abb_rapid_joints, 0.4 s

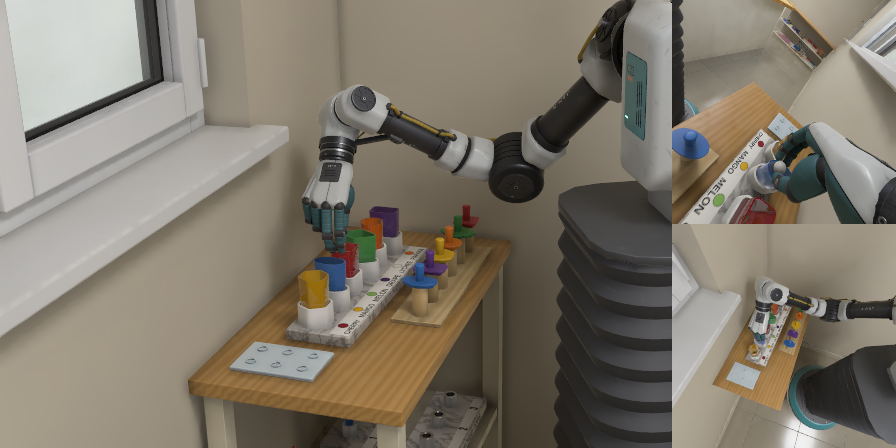R joints 25 30 97 66 -101 -54, 477 -296 139, 0 0 -100, 33 94 0, 15, tips 15 32 124, 23 63 125, 7 61 125, -10 41 60, -21 41 54. Torso joints 393. Base. Camera 576 1447 809, -5 -94 -34, -100 7 -5
MoveAbsJ [25.0,30.4,96.8,66.2,-101.0,-54.3], vmax, fine, tool0;
g_MoveTo 14.6;
Set_thumb [15.1,32.3,123.7];
Set_index [23.2,62.7,124.6];
Set_middle [6.7,60.9,125.2];
Set_ring [-9.7,41.1,60.2];
Set_little [-21.3,40.6,54.5];
Set_torso [393.1];
Set_base [0.0,0.0,0.0];

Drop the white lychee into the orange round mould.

MoveAbsJ [20.4,47.8,90.5,83.4,-96.6,-65.7], vmax, fine, tool0;
g_MoveTo 0.0;
Set_thumb [15.0,34.3,123.8];
Set_index [22.9,62.7,124.4];
Set_middle [6.3,57.8,124.0];
Set_ring [-9.8,41.3,59.9];
Set_little [-21.0,40.6,54.5];
Set_base [0.0,-0.1,0.0];
